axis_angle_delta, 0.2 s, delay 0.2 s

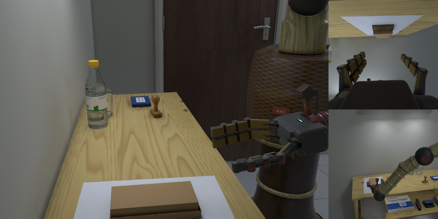R 774 66 113, 69 -70 -18, 71 70 -1, 112. Camera 1273 296 371, -76 -57 -31, -60 80 0

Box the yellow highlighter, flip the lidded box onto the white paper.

done
